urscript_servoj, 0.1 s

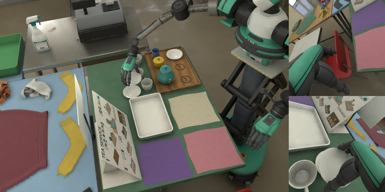R joints 70 61 -93 54 138 -41 -56, 560 -448 96, 1 17 -98, 91 40 8, 96, tips 14 -15 122, 21 109 123, 4 110 124, -13 108 122, -27 102 104. L joints 71 96 -82 132 55 -51 49, 400 331 214, 0 1 -100, -100 0 0, 96, tips 15 12 123, 21 -106 124, 4 -106 125, -13 -107 122, -28 -104 102. Torso joints 346. Base. Camera 1158 661 1282, -35 -58 -73, -81 58 -7
servoj([1.2274, 1.0710, -1.6149, 0.9357, 2.4121, -0.7212, -0.9849]) # right
rq_move(0) # right
set_thumb([0.014, -0.015, 0.122]) # right
set_index([0.021, 0.109, 0.123]) # right
set_middle([0.004, 0.110, 0.124]) # right
set_ring([-0.013, 0.108, 0.122]) # right
set_little([-0.027, 0.102, 0.104]) # right
servoj([1.2360, 1.6789, -1.4234, 2.3082, 0.9621, -0.8982, 0.8542]) # left
rq_move(0) # left
set_thumb([0.015, 0.012, 0.123]) # left
set_index([0.021, -0.106, 0.124]) # left
set_middle([0.004, -0.106, 0.125]) # left
set_ring([-0.013, -0.107, 0.122]) # left
set_little([-0.028, -0.104, 0.102]) # left
set_torso([0.346])
set_base([0.000, 0.000, 0.0000])

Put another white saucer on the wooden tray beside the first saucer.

servoj([1.2255, 1.1658, -1.5965, 1.0166, 2.4071, -0.7569, -0.9982]) # right
rq_move(2) # right
set_thumb([0.014, -0.003, 0.125]) # right
set_index([0.020, 0.108, 0.122]) # right
set_middle([0.004, 0.106, 0.125]) # right
set_ring([-0.012, 0.105, 0.122]) # right
set_little([-0.028, 0.103, 0.103]) # right
set_base([0.000, 0.000, 0.0002])
